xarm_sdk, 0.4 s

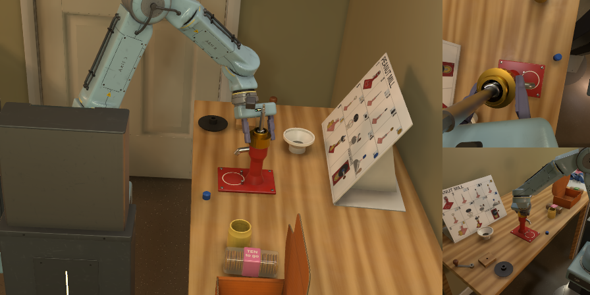R 126 -417 144, -54 -17 -82, -31 95 1, 57. Camera -1380 -253 1064, 84 -5 -53, -1 -100 7
arm.set_servo_cartesian([126.0, -417.0, 144.4, 179.5, -34.8, -161.5])
arm.set_gripper_position(675)

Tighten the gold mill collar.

arm.set_servo_cartesian([151.1, -422.8, 144.2, 179.6, -35.7, -212.4])
arm.set_gripper_position(565)
